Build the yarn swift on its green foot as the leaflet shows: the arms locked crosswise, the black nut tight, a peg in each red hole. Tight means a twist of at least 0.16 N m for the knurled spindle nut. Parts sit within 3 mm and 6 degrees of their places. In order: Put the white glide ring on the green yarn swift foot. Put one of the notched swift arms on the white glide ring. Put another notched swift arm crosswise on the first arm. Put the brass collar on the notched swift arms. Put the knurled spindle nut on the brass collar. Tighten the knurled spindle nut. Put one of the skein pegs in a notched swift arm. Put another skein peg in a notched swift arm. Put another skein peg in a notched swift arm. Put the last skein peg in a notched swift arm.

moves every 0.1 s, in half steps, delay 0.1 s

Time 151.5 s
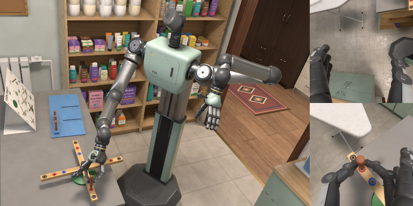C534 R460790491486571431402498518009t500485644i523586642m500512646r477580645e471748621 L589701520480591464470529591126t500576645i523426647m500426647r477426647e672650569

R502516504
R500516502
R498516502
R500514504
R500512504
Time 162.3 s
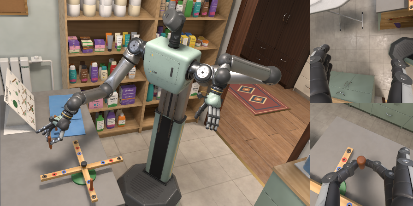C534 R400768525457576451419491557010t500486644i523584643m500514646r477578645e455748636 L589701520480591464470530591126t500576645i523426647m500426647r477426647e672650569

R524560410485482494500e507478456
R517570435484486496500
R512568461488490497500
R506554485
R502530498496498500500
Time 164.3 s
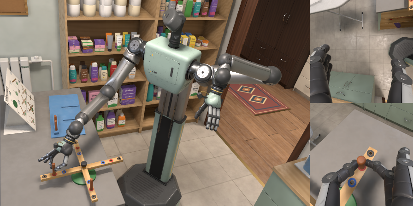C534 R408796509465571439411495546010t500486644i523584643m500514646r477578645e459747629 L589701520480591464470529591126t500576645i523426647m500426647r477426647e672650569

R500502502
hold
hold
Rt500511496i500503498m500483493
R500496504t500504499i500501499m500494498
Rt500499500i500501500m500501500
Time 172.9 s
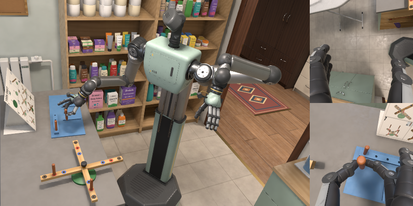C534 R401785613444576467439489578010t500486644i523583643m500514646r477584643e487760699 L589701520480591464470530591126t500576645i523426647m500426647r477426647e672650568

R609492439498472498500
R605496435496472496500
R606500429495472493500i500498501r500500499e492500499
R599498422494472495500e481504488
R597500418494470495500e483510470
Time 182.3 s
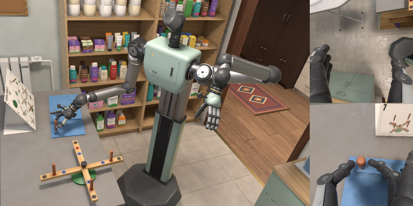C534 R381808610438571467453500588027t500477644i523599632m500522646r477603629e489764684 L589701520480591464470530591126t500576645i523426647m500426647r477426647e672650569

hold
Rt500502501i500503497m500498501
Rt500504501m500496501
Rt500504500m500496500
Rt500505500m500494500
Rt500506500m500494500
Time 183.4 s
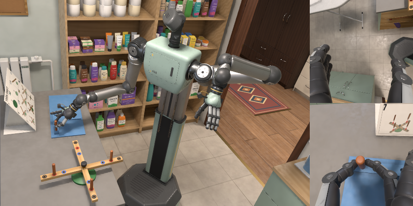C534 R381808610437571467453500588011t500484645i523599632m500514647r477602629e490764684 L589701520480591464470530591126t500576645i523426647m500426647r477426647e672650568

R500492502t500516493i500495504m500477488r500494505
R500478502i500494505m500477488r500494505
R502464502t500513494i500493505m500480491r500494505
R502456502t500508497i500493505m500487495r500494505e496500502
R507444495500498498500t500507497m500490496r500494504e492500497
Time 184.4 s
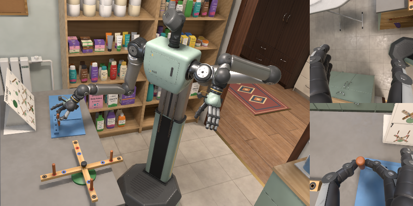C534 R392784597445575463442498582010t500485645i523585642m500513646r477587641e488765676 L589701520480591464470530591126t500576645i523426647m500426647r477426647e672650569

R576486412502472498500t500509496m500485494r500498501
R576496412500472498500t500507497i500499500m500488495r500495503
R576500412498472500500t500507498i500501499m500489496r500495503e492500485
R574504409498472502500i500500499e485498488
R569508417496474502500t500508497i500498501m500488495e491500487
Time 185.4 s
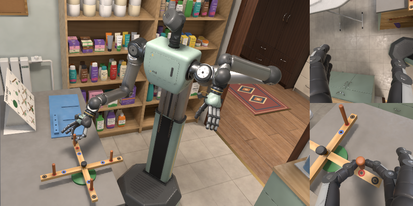C534 R424787559462571441415499553010t500485645i523579645m500513646r477582644e486765672 L589701520480591464470530591126t500576645i523426647m500426647r477426647e672650569

R500500502
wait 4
R500498504
hold
hold
R506504517
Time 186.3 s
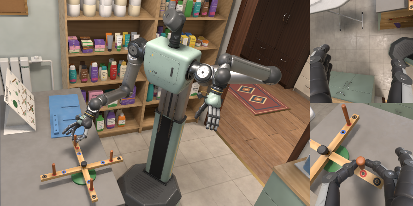C534 R425787559462571440415499552010t500485645i523577645m500513646r477582644e486766672 L589701520480591464470530591126t500576645i523426647m500426647r477426647e672650569

R511510525500500502500
R510516523
R506518515
R501518506e493498511
R500516502
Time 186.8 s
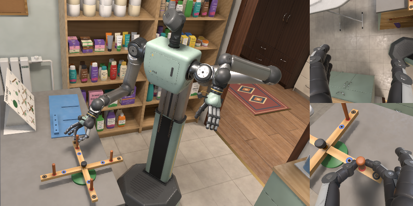C534 R427791563462570440415499552010t500485645i523577645m500513646r477582644e488765677 L590701521480591464470530591126t500576645i523426647m500426647r477426647e672650569

R498516502
R500516502
R500516502
R500514504
R502508504
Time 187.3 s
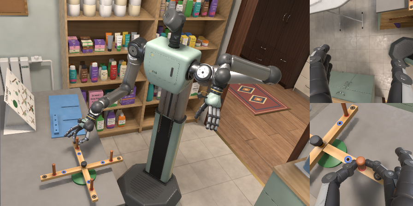C534 R426796562462570440415498552010t500485645i523577645m500513646r477582644e487765679 L589701520480591464470530591126t500576645i523426647m500426647r477426647e672650569

hold
hold
hold
hold
R498498502t500503499m500494498
R498496502t500499500m500499500
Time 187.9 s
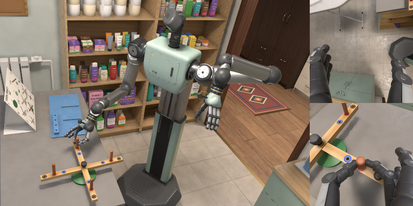C534 R427797563462570440415498552010t500485645i523577645m500513647r477582644e487765679 L589701520480591464470530591126t500576645i523426647m500426647r477426647e672650569

R500496502m500501500
hold
Rt500499500m500501500
Ri500502499m500501500r500501499
Rt500495500i500505498m500505500r500504498
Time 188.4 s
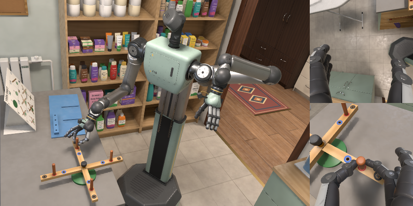C534 R427796562462570440415498552014t500483645i523577645m500515647r477582644e487765679 L589701520480591464470530591126t500576645i523426647m500426647r477426647e672650569

Rt500493500i500514493m500507500r500512493
Rt500494500i500515492r500513492
Ri500513492m500503500r500512491
R500496504t500499500i500512492r500508493
R502484504t500497500i500509493m500503500r500506495
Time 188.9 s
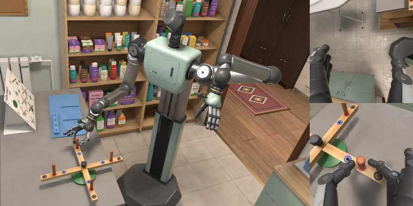C534 R427796562462570440415498552027t500477645i523594636m500522647r477597634e487765679 L589701520480591464470530591126t500576645i523426647m500426647r477426647e672650569

R503468508t500493500i500506495m500506500r500505496
R506448515t500490500i500503497m500509500
R514432524t500489500i500502498m500511500
R528430541500502500500t500489500m500511500e524500519
R540436563e536496540
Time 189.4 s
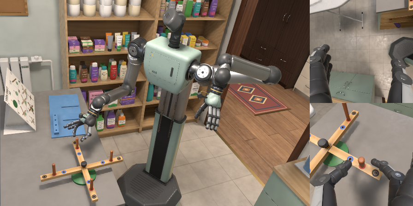C534 R428786565462570440415499552044t500468645i523602630m500530647r477602629e490765679 L589701520480591464470529591126t500576645i523426647m500426647r477426647e672650569

R552446578498504500500e548490559
R555452584e548484576
R552462576498504500500e534478576
R543468565498504500500e518474574
R529478545e500476560
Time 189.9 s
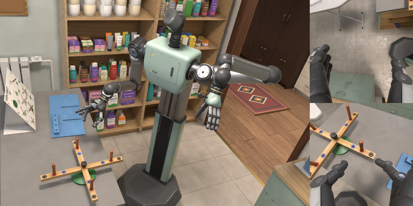C534 R443770586460569440417500556059t500461645i523602629m500538647r477602629e501760700 L590701521480591464470530591126t500576645i523426647m500426647r477426647e672650569

R517486530e481478546
R508494515
hold
hold
R500500502500502500500
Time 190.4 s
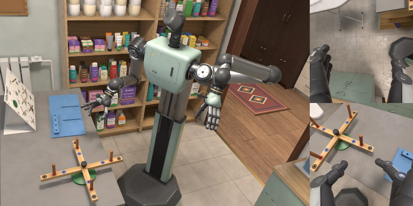C534 R446768591459569440417500556059t500461645i523602629m500538647r477602629e499757706 L589701520480591464470530591126t500576645i523426647m500426647r477426647e672650568

Re496500502
hold
hold
hold
hold
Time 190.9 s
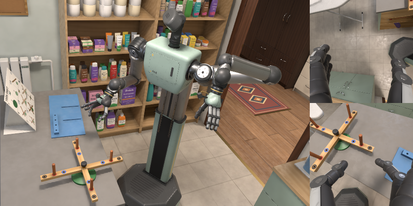C534 R446768591459569441418500557059t500461645i523602629m500538647r477602629e498758706 L589701520480591464470530591126t500576645i523426647m500426647r477426647e672650568

hold
hold
hold
hold
hold
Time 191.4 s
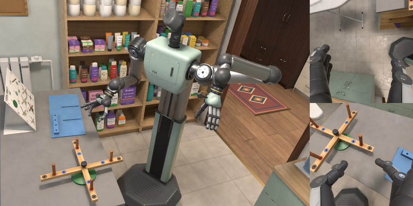C534 R446768591459569441418500557059t500461645i523602629m500538647r477602629e498757706 L589701520480591464470530591126t500576645i523426647m500426647r477426647e672650568

hold
hold
hold
hold
hold
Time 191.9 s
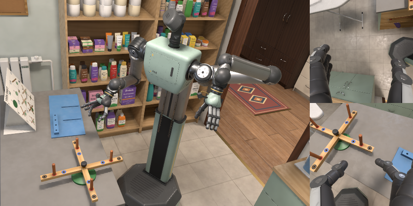C534 R446768591459569441418500557059t500461645i523602629m500538647r477602629e498757706 L589701520480591464470530591126t500576645i523426647m500426647r477426647e672650568

done
